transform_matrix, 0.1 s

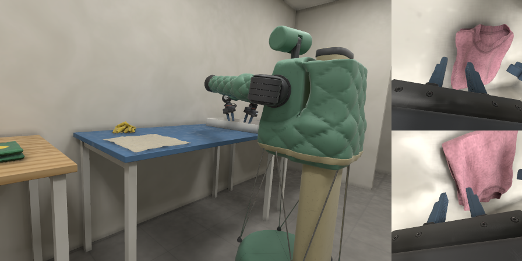R 776 -464 863, -31 0 -95, -95 -1 31, 36. L 609 -465 863, 31 0 -95, 95 0 31, 36. Base. Camera -431 1152 1040, 71 -69 -14, -69 -72 4
right matrix: 0.009 -0.949 -0.315 0.776 -1.000 -0.010 0.002 -0.464 -0.005 0.315 -0.949 0.863; gripper: 0.036
left matrix: 0.003 0.949 0.315 0.609 1.000 -0.003 -0.001 -0.465 0.001 0.315 -0.949 0.863; gripper: 0.036
base: 0.000 0.000 0.000

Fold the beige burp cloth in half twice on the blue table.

right matrix: 0.008 -0.949 -0.315 0.780 -1.000 -0.009 0.002 -0.462 -0.005 0.315 -0.949 0.889
left matrix: 0.003 0.949 0.314 0.604 1.000 -0.004 0.001 -0.459 0.003 0.314 -0.949 0.889
